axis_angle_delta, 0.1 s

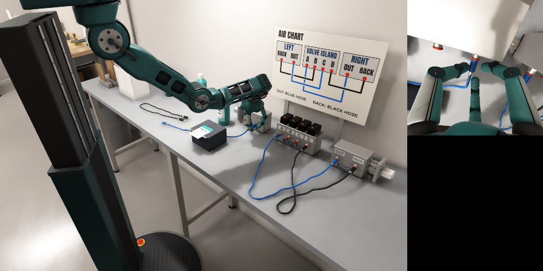R 555 238 920, 11 5 -99, 41 -91 0, 26, tips 0 -22 153, 18 11 153, -18 11 153. Base. Camera 288 -788 1575, 3 83 -55, 99 -8 -7

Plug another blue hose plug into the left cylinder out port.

position: -0.9 -0.6 1.8; gripper: 3.6; thumb: 0.0 -0.5 0.0; index: 0.5 0.3 0.0; middle: -0.4 0.3 0.0
base: 0.0 0.0 0.0
